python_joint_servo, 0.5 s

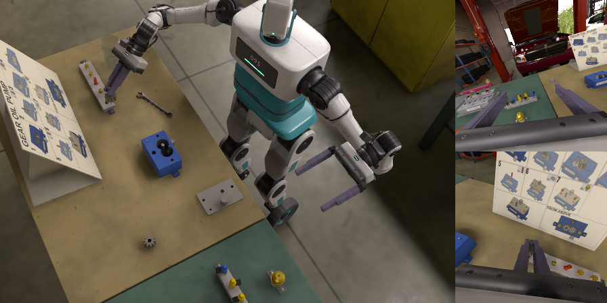R joints 43 53 -21 122 -132 91 36, 555 -306 1095, 72 3 -69, 4 -100 0, 11. L joints -14 52 80 125 -83 86 -14, 365 474 1262, 94 -21 -28, -25 -96 -13, 128. Torso joints 402. Base. Camera 1066 788 2564, -39 -37 -85, -75 65 6
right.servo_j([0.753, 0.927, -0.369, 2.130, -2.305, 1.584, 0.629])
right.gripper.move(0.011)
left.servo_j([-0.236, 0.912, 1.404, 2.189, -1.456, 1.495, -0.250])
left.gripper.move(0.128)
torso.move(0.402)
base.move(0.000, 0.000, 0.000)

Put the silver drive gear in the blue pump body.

right.servo_j([0.966, 0.678, -0.531, 2.161, -2.318, 1.748, 0.662])
right.gripper.move(0.000)
left.servo_j([-0.236, 0.910, 1.404, 2.189, -1.456, 1.495, -0.252])
